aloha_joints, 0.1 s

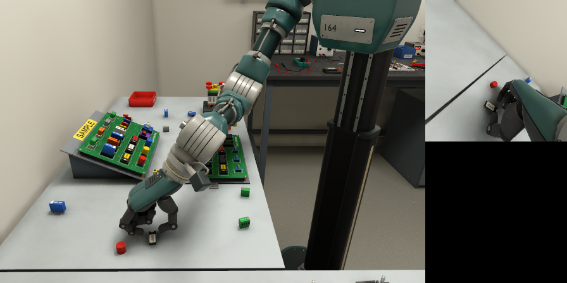R joints 35 1 -37 67 -12 -78 64, 643 -33 9, 0 0 -100, 87 -49 0, 15, tips 17 25 106, 17 68 108, 6 43 74, -10 40 66, -22 39 60. Torso joints 826. Base. Camera 876 420 456, -59 -68 -44, -76 65 1
[0.610, 0.024, -0.642, 1.163, -0.212, -1.355, 1.120, 0.16, 0.017, 0.025, 0.106, 0.017, 0.068, 0.108, 0.006, 0.043, 0.074, -0.010, 0.040, 0.066, -0.022, 0.039, 0.060, 0.826, 0.000, 0.000, 0.000]

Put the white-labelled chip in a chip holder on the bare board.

[0.610, 0.015, -0.643, 1.135, -0.221, -1.338, 1.136, 0.16, 0.017, 0.025, 0.106, 0.017, 0.069, 0.107, 0.006, 0.043, 0.074, -0.010, 0.040, 0.065, -0.021, 0.039, 0.059, 0.826, 0.000, 0.000, 0.000]
